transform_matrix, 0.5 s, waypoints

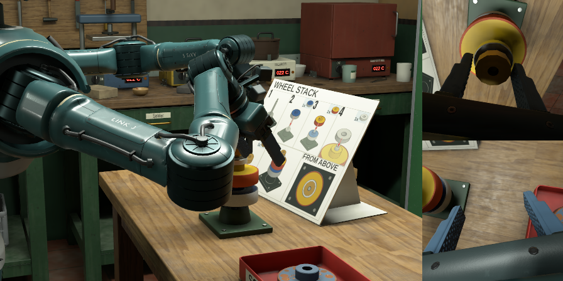R 470 -186 205, 58 18 -79, 30 -95 0, 76. L 505 -5 173, 0 1 -100, -99 14 0, 50. Base. Camera -119 -1277 513, 40 89 -22, 91 -41 0
right matrix: 0.757 0.299 0.581 0.470 0.238 -0.954 0.181 -0.186 0.609 0.001 -0.793 0.205; gripper: 0.076
left matrix: -0.142 -0.990 0.004 0.505 -0.990 0.142 0.010 -0.005 -0.011 -0.002 -1.000 0.173; gripper: 0.050
base: 0.000 0.000 0.000

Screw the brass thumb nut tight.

right matrix: 0.758 0.300 0.580 0.470 0.238 -0.954 0.182 -0.186 0.608 0.000 -0.794 0.205
left matrix: 0.809 -0.588 0.011 0.505 -0.588 -0.809 0.012 -0.005 0.002 -0.016 -1.000 0.173
